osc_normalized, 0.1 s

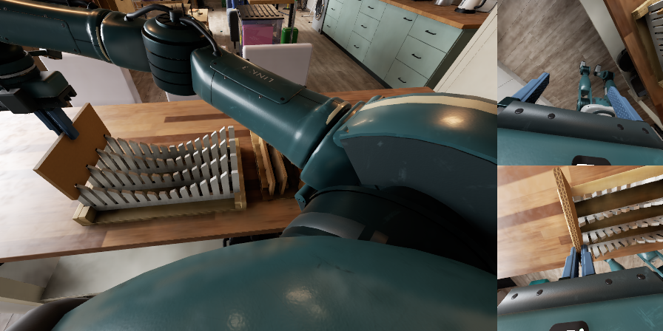R 593 -21 196, 0 0 -100, -63 -78 0, 7. L 318 243 295, 0 0 -100, 0 -100 0, 110. Base. Head -46 49. Camera 84 -56 467, 46 -47 -75, -72 -70 0

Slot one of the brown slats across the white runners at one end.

[0.000, 0.001, -0.034, 0.000, 0.000, 0.000, 1.00, 0.000, 0.000, 0.000, 0.000, 0.000, 0.000, -1.00, 0.000, 0.000, 0.000, 0.000, 0.000]
